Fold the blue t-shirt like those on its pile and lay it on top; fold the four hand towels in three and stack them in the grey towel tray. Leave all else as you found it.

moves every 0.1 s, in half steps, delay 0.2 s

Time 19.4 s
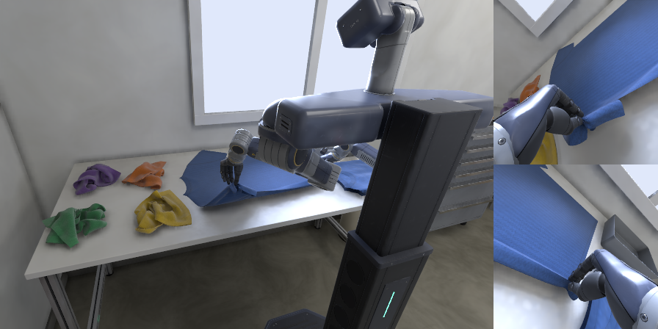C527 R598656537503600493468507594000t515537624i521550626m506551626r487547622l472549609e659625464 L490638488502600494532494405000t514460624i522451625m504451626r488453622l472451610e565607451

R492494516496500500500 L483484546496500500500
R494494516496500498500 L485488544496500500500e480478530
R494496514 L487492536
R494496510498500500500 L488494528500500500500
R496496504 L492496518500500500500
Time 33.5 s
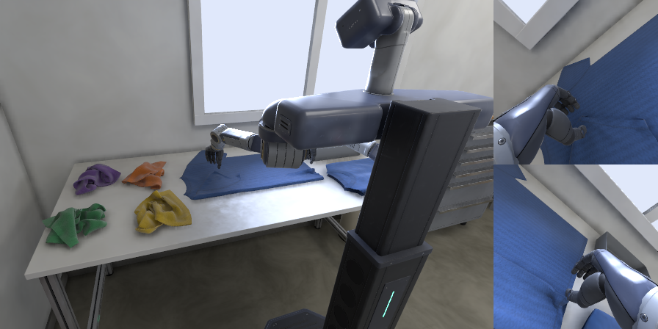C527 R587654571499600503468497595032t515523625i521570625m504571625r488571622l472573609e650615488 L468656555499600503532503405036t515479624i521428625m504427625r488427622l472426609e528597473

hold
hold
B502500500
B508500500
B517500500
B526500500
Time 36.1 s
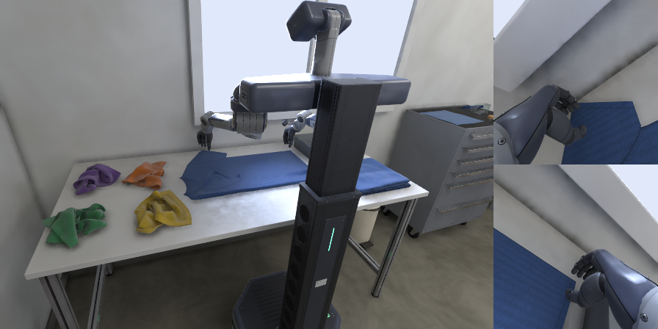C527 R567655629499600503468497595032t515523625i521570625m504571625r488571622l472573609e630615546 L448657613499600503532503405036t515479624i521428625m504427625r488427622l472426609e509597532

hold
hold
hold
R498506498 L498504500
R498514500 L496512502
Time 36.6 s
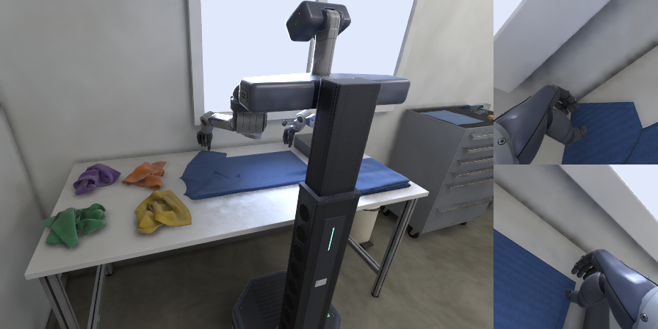C527 R567655629499600503468497595032t515523625i521570625m504571625r488571622l472573609e630615546 L448657613499600503532503405036t515479624i521428625m504428625r488427622l472426609e509597532

R500522500 L496518504
R500526498 L496522506
R498528498 L494524508
R498530500 L494522508498500500500
R500524500498500500500 L494518506
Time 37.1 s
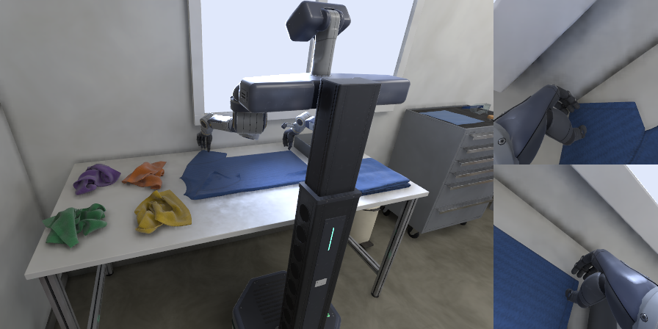C527 R567661629499600503468497595032t515523625i521570625m504571625r488571622l472573609e629617545 L447662615499600503532503405036t515479624i521428625m504427625r488427622l472426609e504598531

R500516498 L496512504
R500506498
L500500496
hold
hold
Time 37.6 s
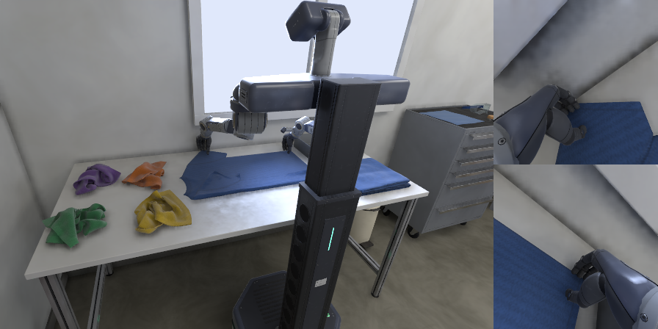C527 R567666629499600501468498595032t515523625i521570625m504571625r488571622l472573609e628618544 L446666617499600502532502405036t515479624i521428625m504427625r488427622l472426609e500598531

R498500498
R498502498 L500502498
R500504498
R500504498 L500502496
R500504496 L500502496
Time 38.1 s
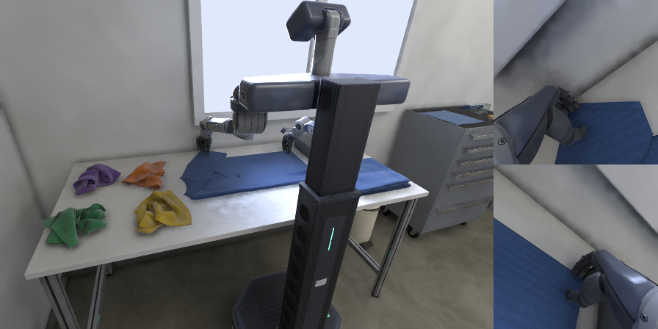C527 R567666630499600502468498595032t515523625i521570625m504571625r488571622l472573609e628618544 L446666617499600502532502405036t515479624i521428625m504427625r488427622l472426609e500599531

R500504496 L500504496
L500504498
R500506498 L500506498
hold
L500504498
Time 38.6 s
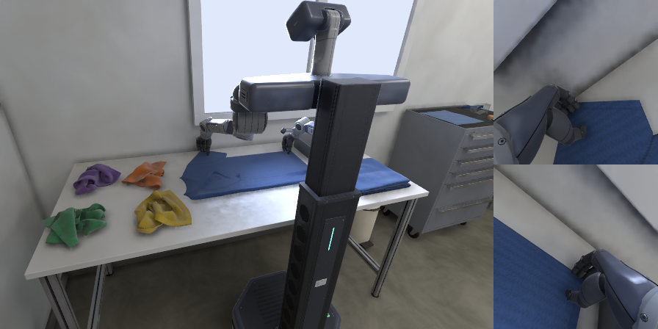C527 R567667629499600502468498595032t515523625i521570625m504571625r488571622l472573609e628618544 L446667617499600502532502405037t515479624i521428625m504428625r488427622l472426609e499599531

Lt500497500i500502500r500505500l500505500
Lt500491499i500505499m500502500
Lt501486497i500508498m500503499
Lt501489498i500506499m500503500r500503500l500502500
Lt500496500i500502500r500503500l500503500
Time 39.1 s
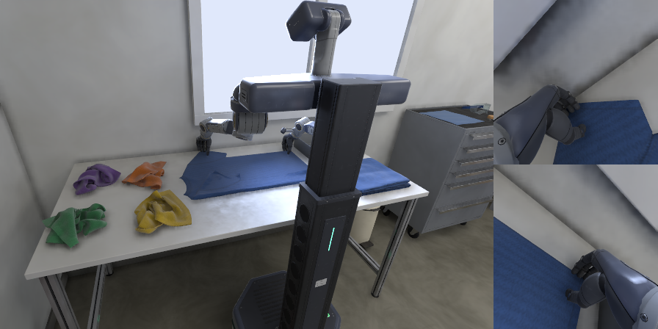C527 R567667629499600501468498595032t515523625i521570625m504571625r488571622l472573609e628618544 L446667617499600502532502405026t516472623i521433624m505429624r488432622l472430609e499599531

Rt500500499 L502502498t499502501r500503500
Lt499503501m500501500r500503500l500503500
Lt499504501l500503500
Li500499501
Rt500504500i500497500m500499500r500494500l500494500 Lt499504501m499500501r500501500
Rt501510499i500494499m500497499
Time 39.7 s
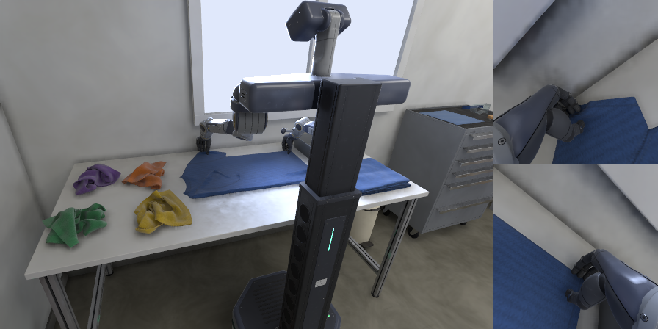C527 R567667629499600501468498595033t515523623i521570625m504571625r488571622l472573609e628618544 L446667617499600502532502405021t516469623i521435624m505432624r488437622l472435609e499599531

Rt502517497i500491498m500495499 L500504496r500501500
Rt501512497r500497500l501497500 L500506496m500501500r500501500l500501500
R500504498t500504500i500497500m500497500r500497500l501497500
R500504498t499497501r500496500l500497500
Rt499495502i500501501l500497500 L500508496
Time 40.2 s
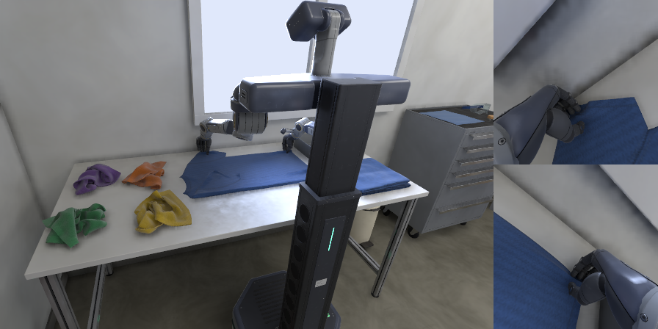C527 R567667629499600502468498595011t516537621i521561624m504565624r488564622l473565609e628618544 L446667617499600502532502405022t515471623i521435625m504432625r488438622l472436609e499599531

R500506498m500499501r500497500l500497500
Rt499495502
Rr500498500 Lt500503501
R500506496l500499500
Rr500498500l500499500
Rr500499500l500499500
hold
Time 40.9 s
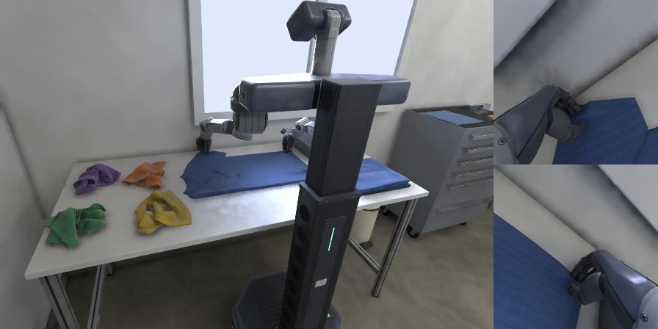C527 R567667630499600502468498595014t516534623i521562625m504564625r488558622l473561609e627618544 L446667617499600502532502405022t515471624i521435625m504433625r488438622l472436609e499599531

Lr500501500
Rt500499500i500499500m500499500 L502508494t500499500i500501500m500501500
R502506492t501512496i500492498m500495499 L502508490t501485496i500508498m500504499
R504506488t503526489i499484495m500491497 L504506486t503471489i500516495m501509497
R504504488t505534482i499480492m500489496r500499500l500499500 L506506486t505464482i499521492m501511496r500501500l500501500
R504504488i499482492m501491496r500498500l500498500 L506504486t504474485i499516493m500509497r500502500l500503500
R504504486t504530483i499480492m501490497r500497500l500497500 L506504484t504476486i499519492m500507498r500503500l500504500
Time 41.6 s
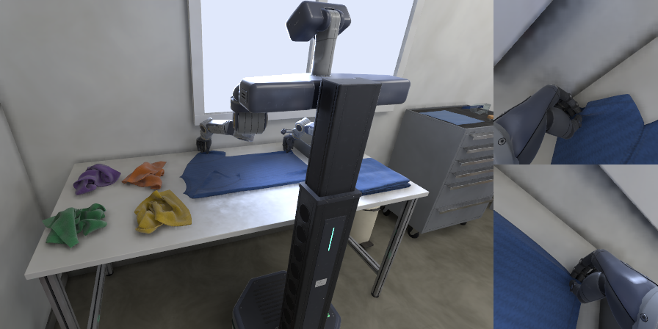C527 R567667628499600502468498595000t516543621i521557624m504559624r488558622l472560609e628619543 L447668616499600502532502405000t516454619i521442623m505441622r488439622l472437609e501600531

R504506486i499479491m501490496l500497500 L504506484i500520492m500507498r500503500
Rt505530482i500478490m500489496r500497500l500497500 Lt505477487i500521492m500507498r500503500l501503500
Rt504532481i498477490m500489495r500497500l500497500 Lt505476486i499522491m500508497r500503500l501503500
Rm500488495 L502508496i499523490m501509497r500503500l500503500
Lt505475485m501509497r500503500l500503500
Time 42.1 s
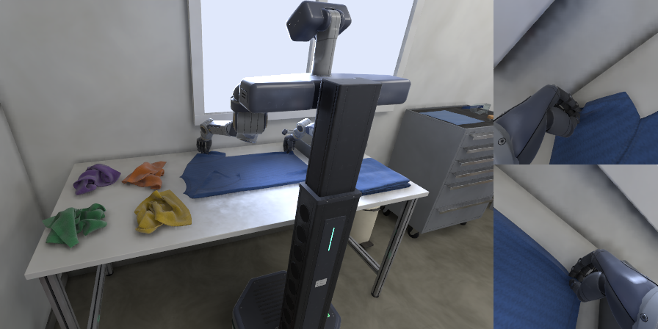C527 R568667627499600502468497595000t517543621i523557625m504557624r488554622l472555609e629620541 L447668613499600502532503405000t515451619i521442625m504443623r488444622l473442609e504601530

R500508496t504533480i496476489m501488495r500498500l500499500 Li496522490
Rl500498500 L502508496t505475485i497523490m500509496r500502500l500502500
Rm501488495
L500506496t506474484i498524489m501510496l500501500
R500508496t504534480 Lr500501500l500501500
Ri496476489r500499500 Ll500501500
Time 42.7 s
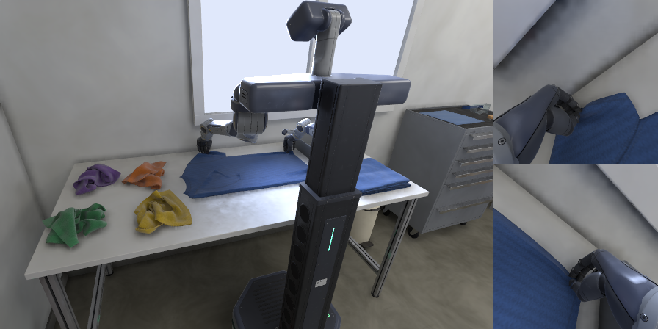C527 R568667627499600502468497595000t517543622i523557625m505556625r487551622l472553609e629620541 L447667613499600503532503405000t515450619i522443625m504444624r488448622l472446609e504601530

Rm500488494 Lt505473483i496524489m500511495r500501500l500501500
Lr500501500
R500508496t504535479i497475488m500487494l500499500 Li496525489r500501500l500501500
Lt505472482i496525488r500502500l500501500
Rr500499500 L502508496i497526488m502510495l500502500
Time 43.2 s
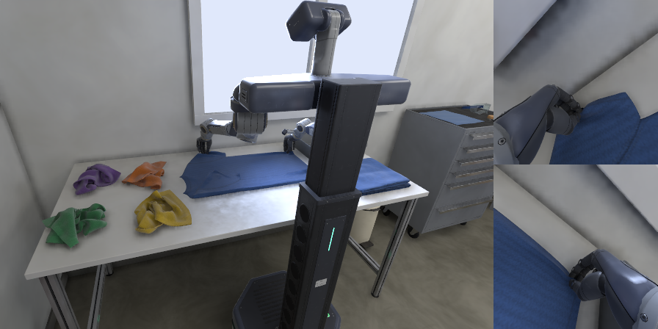C527 R568667626499600502468497595000t516543622i522557626m504556625r487551622l472552609e629620541 L447667613499600502532503405000t515451620i522443626m503446624r488449622l472447609e504601530

Ri499474488 Lt505471482
Lm501511495
hold
Li498527487r500501500
Rr500499499l500499500 Lt506470481i498527487m502511494
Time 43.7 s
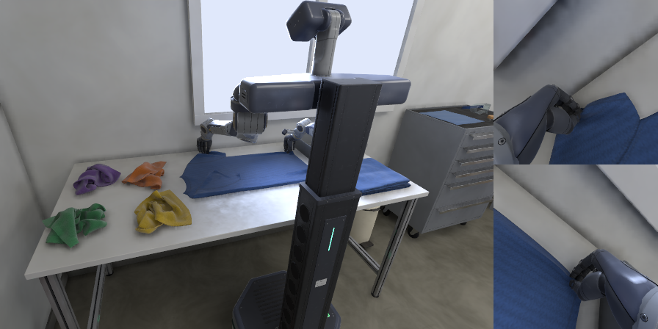C527 R568667626499600502468497595000t516543622i521557626m503555625r487550622l472551609e629620541 L448667613499600502532503405000t515451620i521443626m503446625r488451622l472449609e504601530

Rt506536478 Ll500501500
hold
Ri498473488 L500508496
R500504498 L500498496
R500502496m502487494 L502486494
R498496494500498498500t505537478i497474487r500499500 L504468490500500500500
R500490492i497474487m501487494 L506454486
R502484490t505538477l500499500 L508448482
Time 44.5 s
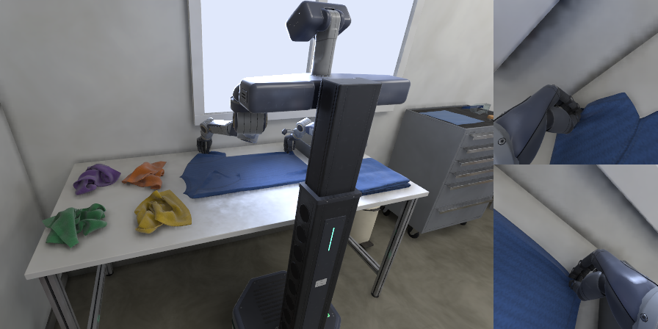C527 R568667627499600502468498595000t517542623i522556626m505555625r487549621l472551609e629620541 L448665613499600502532502405000t515450621i522443626m504446625r488452622l472450609e506601530

R502480490 L508448478
R500478492502500500500i498473487 L508450474502500500500
R502480492504500502500 L508452472e530488502
R504482488504500502500m500487493 L509454466502500500500e532488499
R504482484504500502500 L511456460502500500500
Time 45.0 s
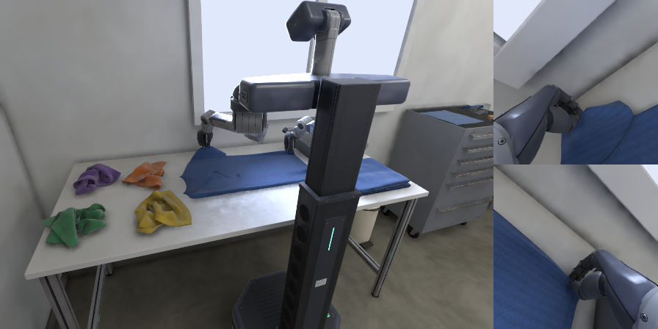C527 R568662625500600503467497594000t516542623i521557626m505555626r487548621l472550609e630620540 L450652608499600503532503405000t515450621i522443626m504446625r488452622l472450609e515598530

R506482482504500500500 L513462456502500500500
R504486482504500500500 L513466454502500500500
R504488482504500502500 L515472454502500500500
R504490482504500502500 L515476452502500500500
R506492482504500502500 L515478450504500502500e532504485
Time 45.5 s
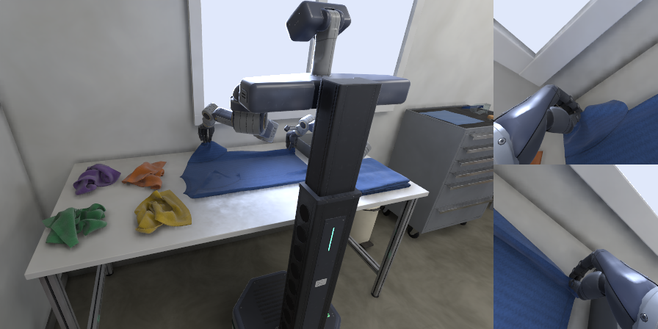C527 R569658621498600507467493594000t517542623i521557627m507555626r487548621l472550609e632623535 L453641597498600506532506406000t515450621i522443626m504446625r488452622l472450609e525599527

R506492480504500502500 L517478448
R506492478506500500500 L517480446502500500500
R506494478506500500500e508508476 L517486444504500500500
R506496478504500502500 L517492444504500500500
R506498480504500502500 L517494446504500502500
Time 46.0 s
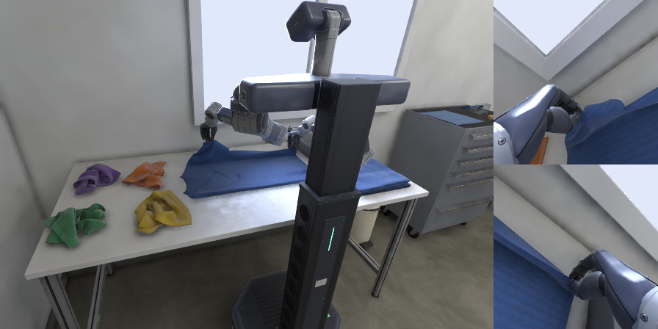C527 R571656616497599512468488594000t517543623i521557627m507555626r487548621l472550609e634626528 L458635583497600509532509406000t515450621i522443626m504446625r488452622l472450609e534602521

R506498480504500502500 L517502446e526514474
R506500480504500502500 L517508446502500500500e524514472
R506502480504500500500 L515514446504500500500e521520468
R504504480506500500500 L515520446504500500500e521524462
R506504482506500502500 L515524448504500500500e521524458
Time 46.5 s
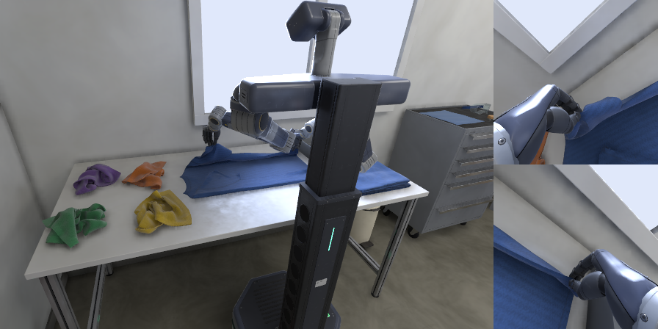C527 R573656611495599515468484593000t517543623i521557627m507555626r487548621l472550609e634629520 L463635569496599513532513406000t515450621i522443626m504446625r488452622l472450609e542607513

R506504482 L515524448504500502500e521524456
R506506480504500502500 L515526450e521522456
R504506480504500502500 L515528452502500500500e519518456
R506508482504500500500 L515530452504500500500e519514454
R506510482506500500500 L513532454e519512454
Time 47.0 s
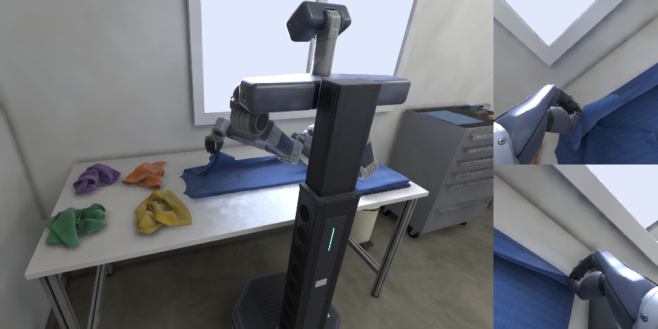C527 R574658607493598520468479593000t517543623i521557627m507555626r487548621l472550609e632633511 L468642555494599516532517407000t515450621i522443626m504446625r488452622l472450609e548613500

R504510480506500502500 L513536456502500500500e519508456
R504510482504500502500 L513538458502500500500e521502460
R506512484504500502500i498472486 L511540462504500502500e519500464
R504514484506500502500e508498472 L509542466e517498466
R504514484506500502500e518492478 L509542468502500500500e514498470
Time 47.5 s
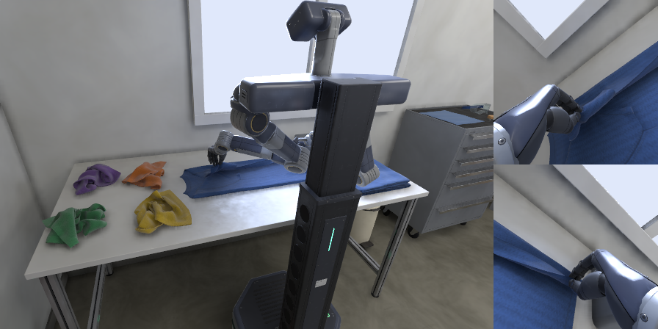C527 R576661602492597524469475591000t517543623i521557627m507555626r487548621l472550609e629635501 L472652544494598519532520407000t515450621i522443626m504446625r488452622l472450609e554615488

R504516484504500502500e522490484 L508540472504500500500e510498476
R502516488504500502500e520492490 L506536480
R502512490e518492494 L504528486502500502500
L502514492
L502504496
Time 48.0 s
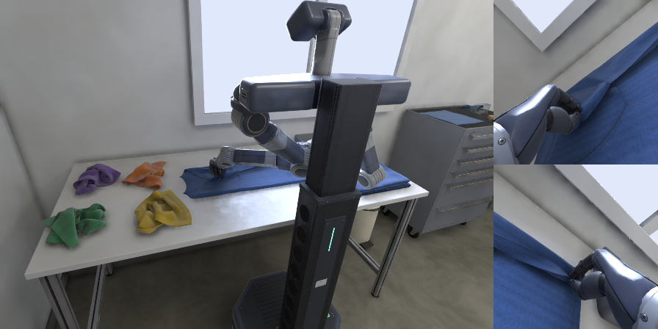C527 R577665599490595529469469590000t517543623i521557627m507555626r487548621l472550609e634633496 L474662537493597522532523408000t515450621i522443626m504446625r488452622l472450609e556614481

R500500498
hold
hold
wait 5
R500500498498498498500 L498500496498500498500
R500498496496498498500t503530484i498478490m498491495r500503501l500503501e514494516 L498498496496500498500t504478486i498522490m501507496r499496501l499496501
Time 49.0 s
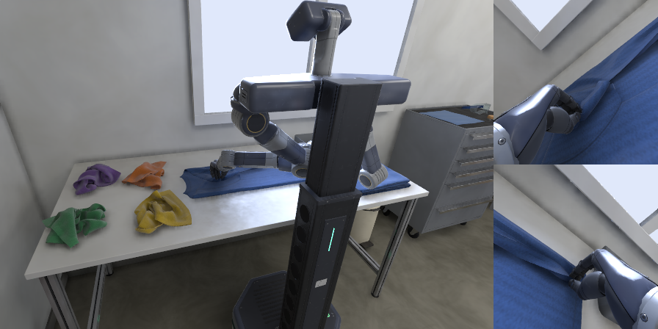C527 R577665599490595529469470590000t517543623i521557627m507555626r487548621l472550609e635633496 L474664536492597523532524408000t515450621i522443626m504446625r488452622l472450609e557614481

R500498496494500498500t500507496i499495496m498503498r500509501l499513501e518492520 L498498496496500498500t501501498i499504496m500494499r499488501l498487502
R500498496494500498500t498484501i499513499m498513499r499518501l499520501e514492522 L500498496494500498500t500524504i500486500m500486500r500479500l499479501
R500496498494500498500t498478502i498515499m499515500r500521500l501520499e508494518 L500498494494500498500t500531504i500483499m500481500r500478499l501480499
R500494498494500498500t499476502i499515500m500514501l501512499e502496516 L500498494496502498500t500529504i500483500m500485501
R500496496494500498500t500489501i500506500m500506501l501506499e502498514 L498500496496500498500t500513501i500493500m500493501l502493499
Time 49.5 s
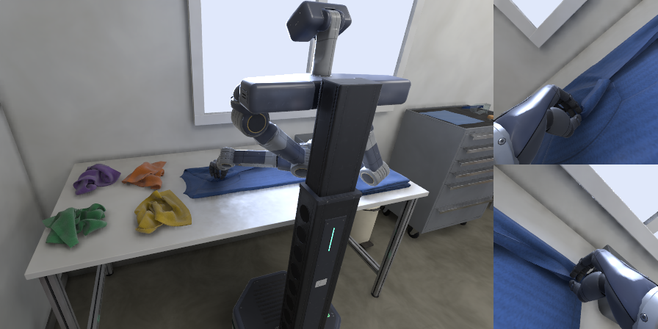C527 R577665598492597524468475591021t515531624i521567625m504566625r487565622l471569610e638631501 L474663536494598518532519407022t515469624i521432626m504433625r487432622l471430610e556614483

R500496496494500496500t500497500i500501500m500502500 L498500496494500498500t500503500
R500498496496500498500t500501500 Lt500499500i500501500
hold
Lt500499500
R498498498
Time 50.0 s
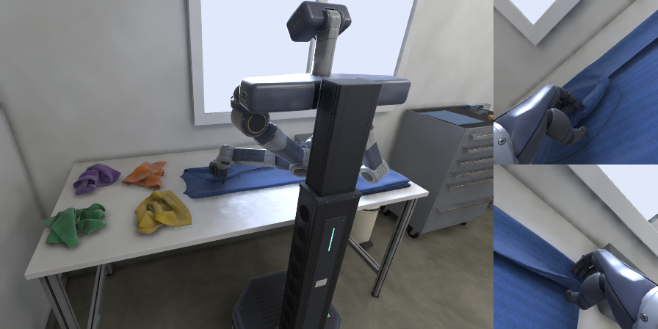C527 R578665598494598519468480592037t515521624i521572625m504573625r487572622l472575609e639631503 L474663535495599514532515406041t515481624i521426625m504426626r487425621l473423609e555615484

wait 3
L500500500
hold
hold
L498500498
hold
R502498494498500498500 L500500494498500500500
R504500486494500498500 L504500486496500498500
R506500476488500496500 L506500476492500496500
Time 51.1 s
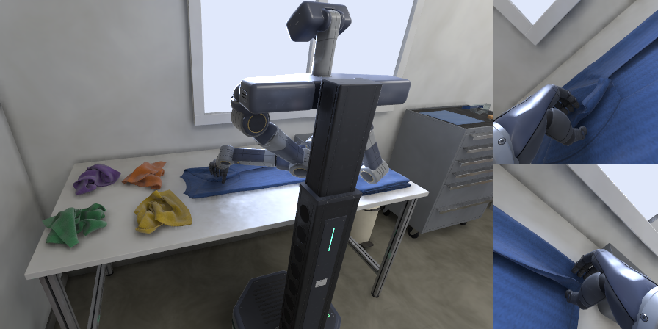C527 R578665598494598519468481593036t515521624i521572625m504573625r487572622l472575609e639631504 L474664535495599514532514406040t515481624i521426625m504426626r487425621l473423609e555615484

R509500468484502494500 L505500468488500496500
R509498466484502494500 L507500462486498496500
R511498464484500494500 L509500456486498496500
R511500462486500496500 L513500452488500496500
R511500462492500498500e520486488 L513498448492500496500
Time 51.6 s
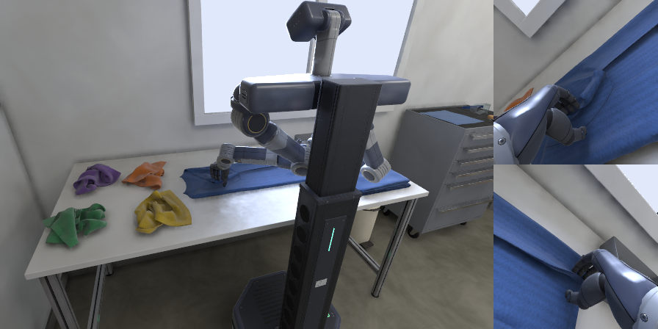C527 R580665589499600505468495595036t515521624i521572625m504573625r487572622l472575609e641629504 L476664526499600503533503406040t515481624i521426625m504425626r487425621l473423609e557613484

R511498464496500498500e534476491 L513498448494502496500
R509498466e542470499 L511500454492500498500e510486500
R508494472498500500500e540468507 L507496464492500498500e508482516
R506484480498500500500e536468515 L506490474492500496500e502484526
R504470486e534466523 L504478484492500496500e500490520
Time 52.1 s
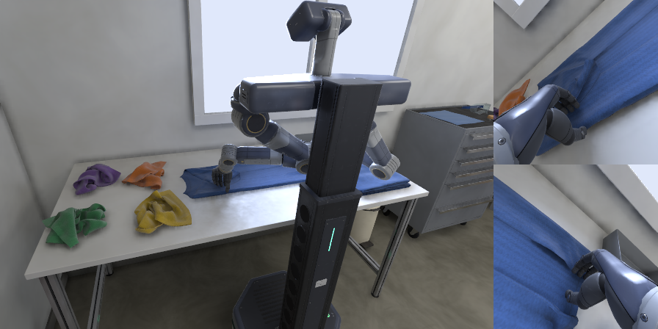C527 R584665580500600501468499595036t515521624i521572625m504573625r487572622l472575609e650623502 L480663513501600496532496406040t515481624i521426625m504425626r487425621l473423609e560609484

R502456488e528470526 L502464492494500498500
R500448492e516480522 L500458494496500498500
R498450494 L500458498
R498452498 L498458502
R500454500 L498456506
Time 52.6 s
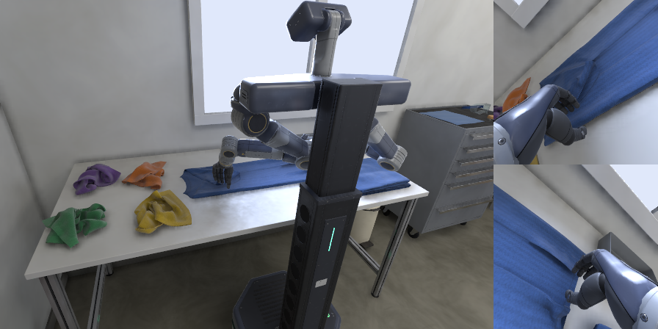C527 R584654578500600500468500595036t515521624i521572625m504573625r487572622l472575609e656616508 L481654511503600491532490406040t515481624i521426625m504425626r487425621l473423609e560608487

R500456498 L498456508
R498460498 L498458510
R498464498 L498464512
R500472498 L498472512
R500482498 L498482508
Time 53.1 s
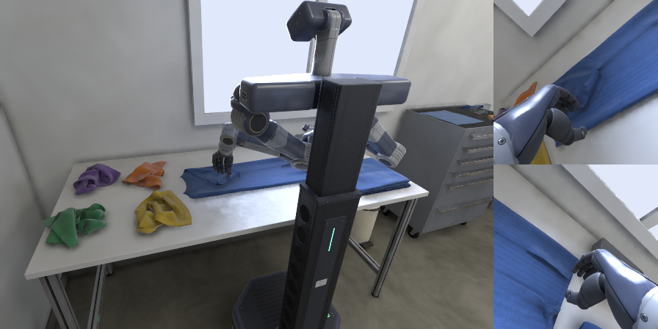C527 R584642578500600500468500595036t515521624i521572625m504573625r487572622l472575609e657614513 L481643514503600491532490406040t515481624i521426625m504425626r487425621l473423609e556611489

L498492502
hold
hold
hold
L496504510502496500500t500496500i500504500m500505500r501504500l500503500
L494508526504490502500t500488500i500512500m500513500r501512500l500511500
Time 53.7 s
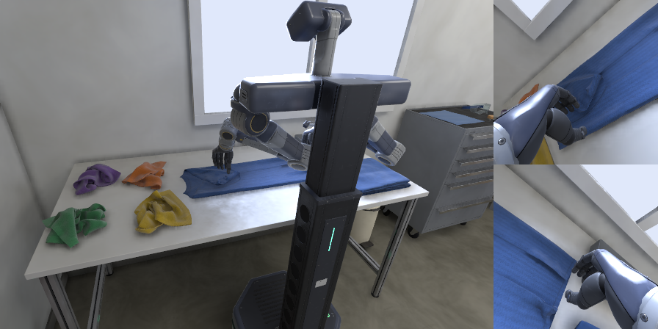C527 R584640578500600500468500595036t515521624i521572625m504573625r487572622l472575609e657614514 L481640516503600491532490406040t515481624i521426625m504425626r487425621l473423609e555612491

L495514542504486502500t500488500i500512500m500513500r500512500l500511500
L493520552506482504500t500490500i500506500m500507499r500505500
L491524558508480504500t500496500i500504500m500503499r500504500l500505500
L489528562508478504500t500498499i500503499m500502499
R498498496 L487530564508476504500t501490497i499508498m500504499
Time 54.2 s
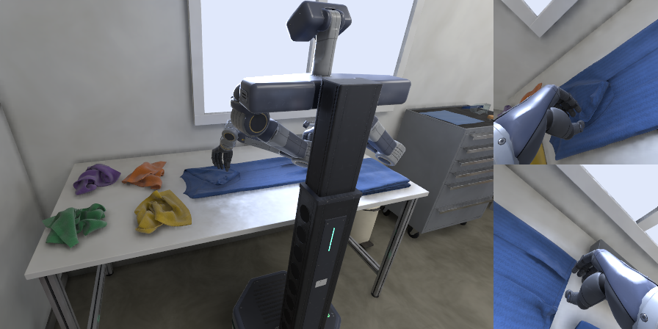C527 R584640578500600500468500595036t515521624i521572625m504573625r487572622l472575609e657614514 L479645528502600496546495411014t515467625i521438626m504439625r488436622l473435609e560607489

L487532564506474504500t500499500i500501500m501500500
L487536566504474502500t500502501m500499501e505468532
L487540564502474502500i500497501e499468540
L493542544500480502500
L500544520500486500500
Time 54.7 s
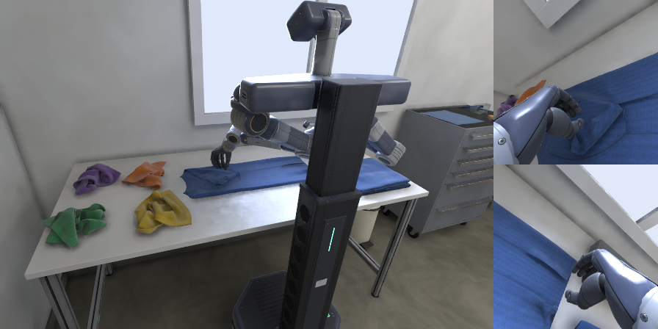C527 R584640578500600500468500595036t515521624i521572625m504573625r487572622l472575609e657614514 L475655547501600500565499424011t515466624i521440625m504440626r488439622l472437609e561599496

L504542502502492500500
L506534494
L504520492
hold
hold
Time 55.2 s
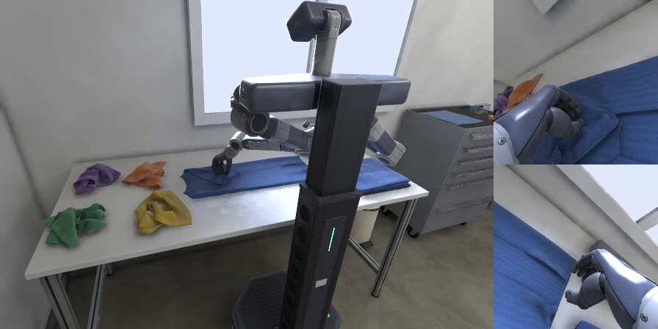C527 R584640578500600500468500595036t515521624i521572625m504573625r487572622l472575609e657614514 L476664549500600500570500429012t515466624i521440625m504440626r488439622l472437609e561601495

hold
Le502486512
Le504464528
L498500498e503454538
Le501452538
L500500498e499454534
